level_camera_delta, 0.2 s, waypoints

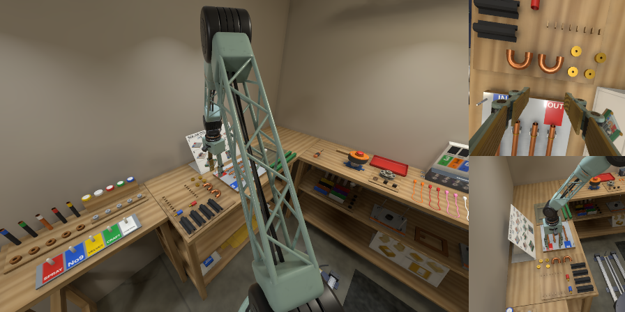R -121 648 845, 0 100 2, -70 -1 72, 75. Base. Camera 759, 0 53 85, 100 0 0

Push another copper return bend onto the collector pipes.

R461505461498500501500
